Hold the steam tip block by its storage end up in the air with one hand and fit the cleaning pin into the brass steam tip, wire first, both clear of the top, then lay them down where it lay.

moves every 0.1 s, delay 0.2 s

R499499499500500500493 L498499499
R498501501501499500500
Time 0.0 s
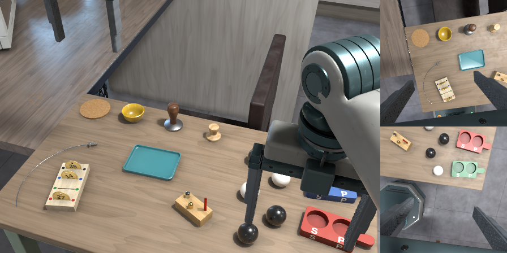C542 R539627334500600500595500468128e562598262 L445617448500600500595500468128e379585407

R496504504502497500493
R494509509505494501500
R491513514507491502493
R489519520510487502500
R486524525512484503493 L499499499500500500491
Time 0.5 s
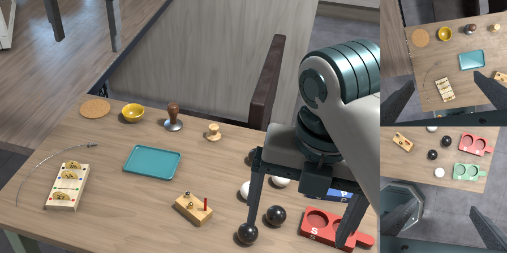C542 R537630336499600504596502473107e562600261 L445617448500600500595500468128e379585407

R485528528514482503500 L501500496501501499500
R483529529515481504493 L503500492501503499492
R483529530516481503500 L509501485502506497500e493497501
R482529530516481504493 L515501476504509496491e490491501
R483529530516481504500 L523502466505513495500e486484498
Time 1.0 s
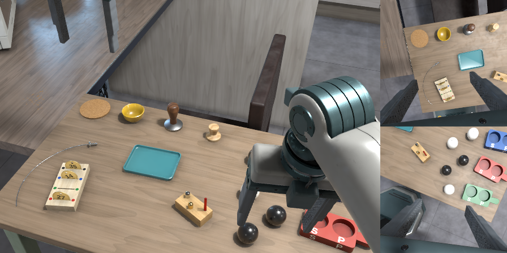C542 R531642349490597523600510501086e563606259 L447618445501600501593499464102e378586408

R482529529516480504493 L529504457506517494491e489485498
R483530529516480503500 L534505452507519493500e493490498
R482529529516480503493 L536505449507521492492
R482529530515481504500 L537505448507521492500
R482529529515481504500 L537504448507521492491
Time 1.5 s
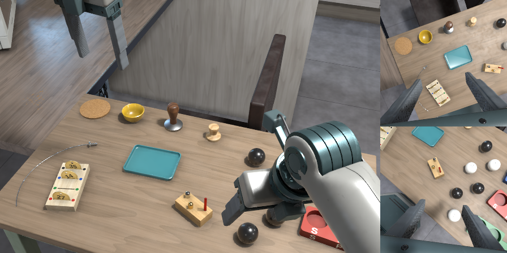C542 R525653360479590537595511528072e563612256 L459620430510599509584497445085e373580407

R482529529516481504500 L538504447507521492500
R482529528516481504500 L538504447507521492491
R483527527516482503500 L536504449507520492500e516503496
R484525525514483503500 L533504453507519493491e516502495
R485522522512485503500 L528503459506516494500
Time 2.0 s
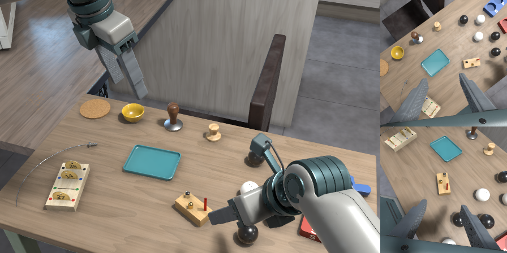C542 R518666372462580547583507555072e563616258 L474622409524596515563496423067e377582407

R488517517510488502500 L523502466505513495492
R490513513508491502500 L517501475503510496500
R493509509506493501500e501500509 L512501481502507497500
R495506506504495501500e501499507 L507500488501505498500
Re500497507 L503499493
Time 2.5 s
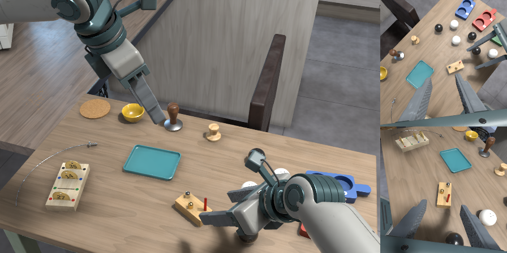C542 R514674379451572549572501570072e564617263 L484623395533593516547498412050e382582405

hold
hold
hold
hold
hold
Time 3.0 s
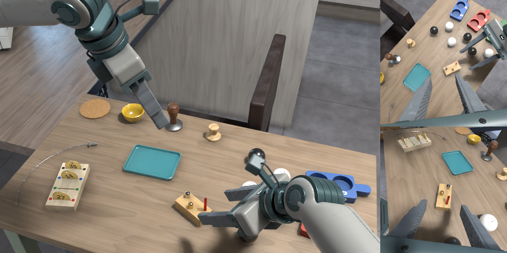C542 R514674380450571550570500571072e564616264 L485623394534593516546498411050e383582405

hold
R497498499 L498499499
L497498499
hold
R498498499
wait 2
R498502500
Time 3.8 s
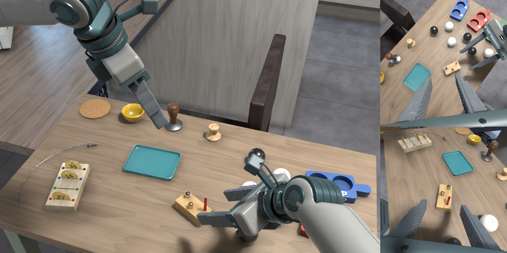C542 R513674380450571550571500571072e564616264 L485623394534593516546498411050e382582405

R497507502
R494516505
R492524508500500500494
R489530511
R488532512500500500494
R487527512
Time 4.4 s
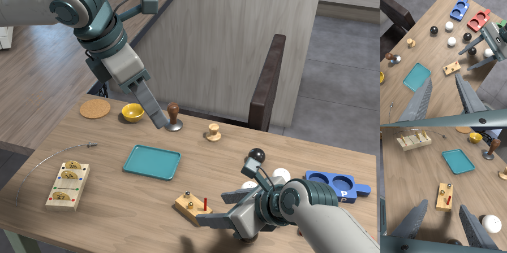C542 R511680382450571550570500571066e564617268 L485623394534593516546498411050e382582405

R488521511501500500494
R490513508
R493509506
hold
R497501501
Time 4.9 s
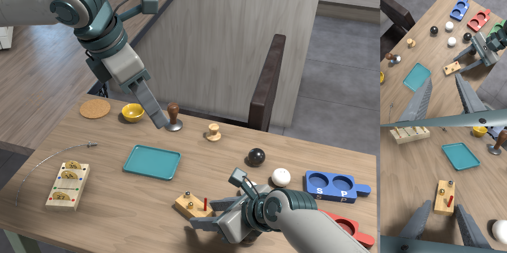C542 R507690387449570550570500571054e565618275 L485623394534593516546498411050e382582405

hold
R498499499
hold
hold
R499499499500500499460
R499499499500500499460
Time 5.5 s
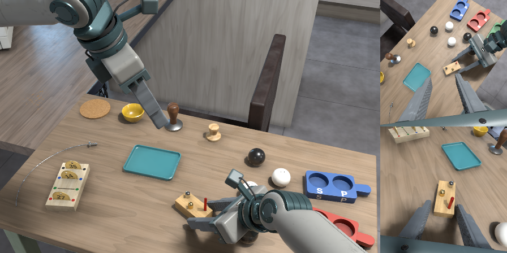C542 R507690387450570550570500571054e565618276 L485623394534593516546498411050e382582405

R499499499500500500460
R499499499500500500490
R499499500500500500490
R499499500500500499490
hold
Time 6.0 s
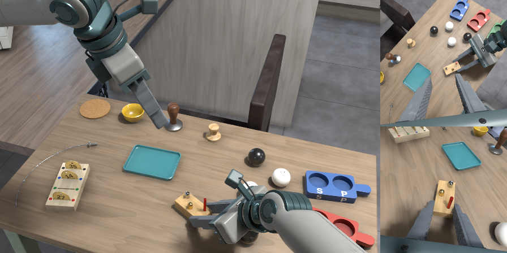C542 R507691387450570550570500571039e565618276 L485623394534593516546498411050e382582405

hold
hold
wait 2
R499494499 L501502498500501499493
R499487499e500493499 L505506496501502499487
R499473500 L512514493502504498500
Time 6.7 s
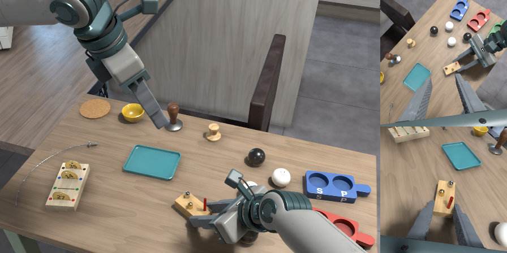C542 R507690387450571550570500571039e565618276 L485623394535593515546498411037e382582405

R498461500 L519522489502505498493
R498451500500499501500 L526531486503507497500
R497448500500497501500 L531537486503508497494
R495452502500494502500 L530540488503507497500
R493461503500491502500 L527539492502506497500
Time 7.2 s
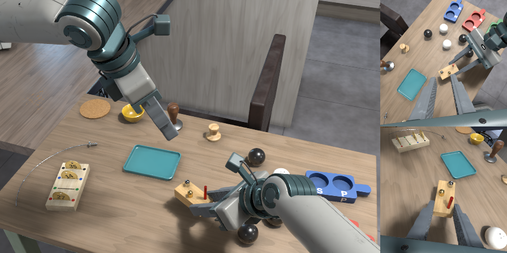C542 R507674387449571549569500572039e565614274 L495634389538591516538500407024e388588405

R493473503500491502500e499491512 L521535497
R495483503 L516529500e513518498
R496491501500496501500 L510520501
L506513500
hold
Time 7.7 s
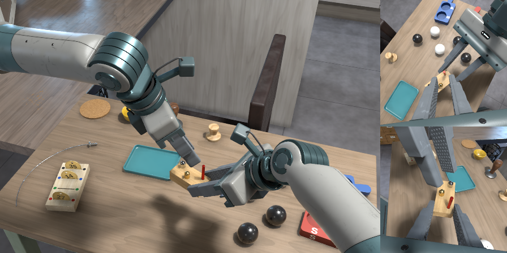C542 R505665389443570544563501578039e564611277 L503647388541590515534500406024e395597404

R499499499501500500500 L500502500
R499499500 L499500500
hold
hold
hold
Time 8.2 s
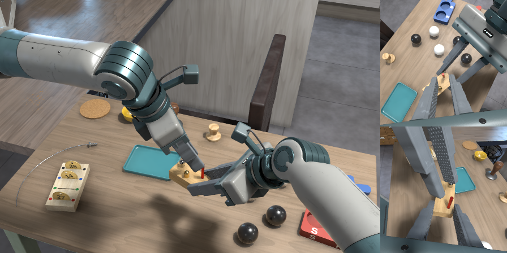C542 R505665389443569544562501578039e564611277 L503649388541590515534500406024e395598404

L500504500501500500497
L503509501
L506516502501500500496
L508519503500500500496
L507518502
L505514501
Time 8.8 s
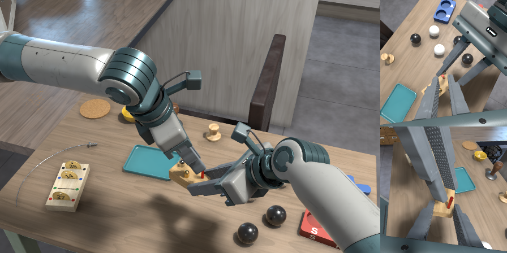C542 R505665389443569544562501578039e564611277 L506654390541590516534501406017e397601404

hold
L500503500
hold
hold
hold
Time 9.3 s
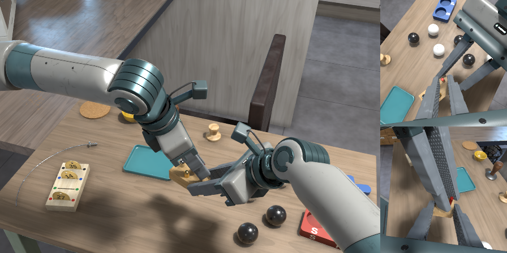C542 R505665389443569544562501578039e564611277 L507657390541590516534501406017e398603403

L499499499500500500483
hold
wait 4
L499495499
L499491499
L499483499
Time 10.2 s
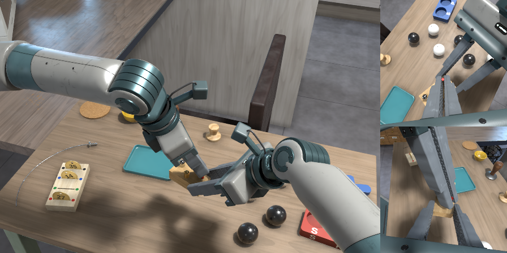C542 R505665389443569544562501578039e564611277 L507657390541590516534501406005e398603403

L499476499
L496471499
L492471500
L484478501
L478487502e483491507
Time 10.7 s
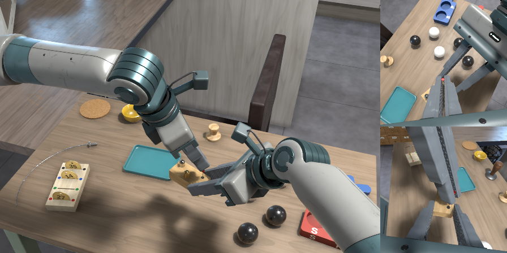C542 R505665389443569544562501578039e564611277 L507650390541590515534501406005e398599403

L478495502
L481501502
L488504500
L493504500
hold
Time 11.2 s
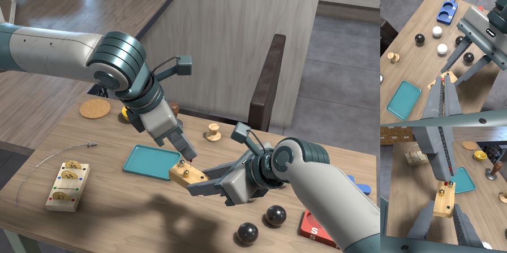C542 R505665389443569544562501578039e564611277 L499646391541590516534501406005e391597406

L499501499
L499500499
hold
hold
hold
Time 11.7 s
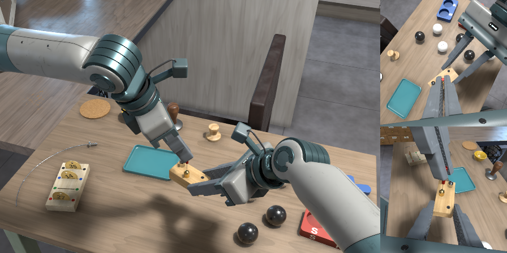C542 R505665389443569544562501578039e564611277 L499647391541590515534501406005e391597406

L498500499
L498501499
L498502499
L499502499
L499502500
hold
L499501499
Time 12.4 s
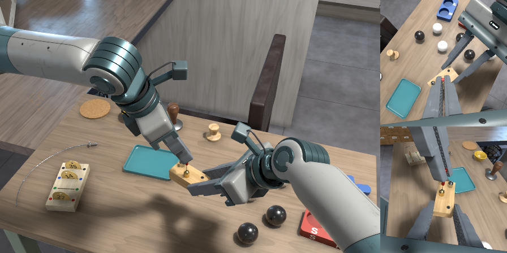C542 R505665389443569544562501578039e564611277 L499648391541590515534501406005e391598406

hold
hold
hold
L499502499
L498505499
L498509499
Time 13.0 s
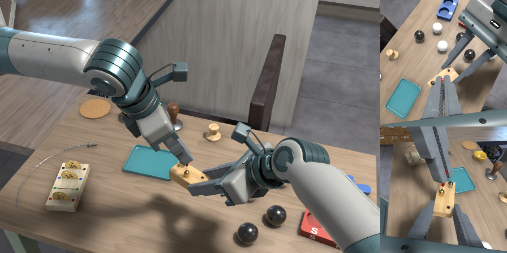C542 R505665389443569544562501578039e564611277 L499649391541590516534501406005e391598406

L498511499
L499510500
L499507500
hold
hold
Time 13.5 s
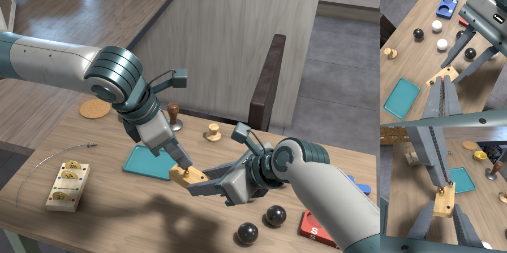C542 R505665389443569544562501579039e564611277 L499653391541590516534501406005e391601407

hold
L499500499500500500515
hold
L499499499
hold
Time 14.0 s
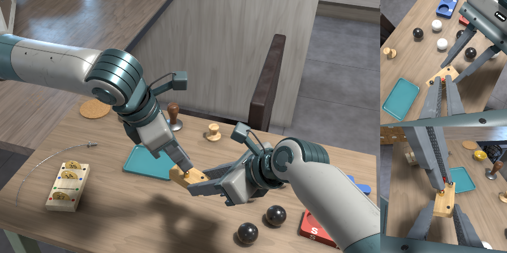C542 R505665389443569544562501579039e564611277 L499654391541590515534501406020e391601407

hold
hold
L497495499500500500503
L495490498
L492480497
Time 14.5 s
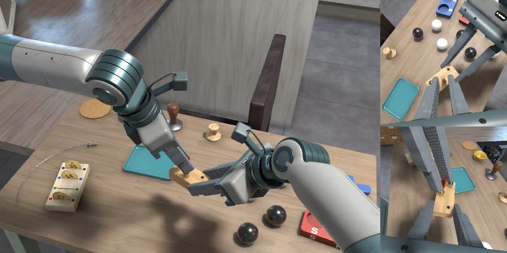C542 R505665389443569544562501578039e564611277 L499653391541590515534501406023e391601407

L488471495500500500509
R500501498500502499500 L485463494
R501506498500504499500 L484460493500500500509
R503517496500507498500 L485462494
R504527496500509498500 L488469495500500500510e493481497
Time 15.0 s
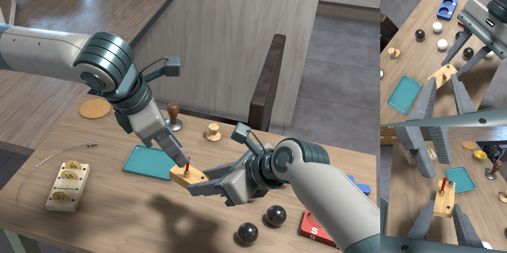C542 R505666388445570545564501577039e564611276 L494641389541590515534501406041e388595407

R503538496500508498500 L491477496
R502543497 L494485497
R500541498 L496491498
R499537498500501500500e500508507
R499529499e500505508
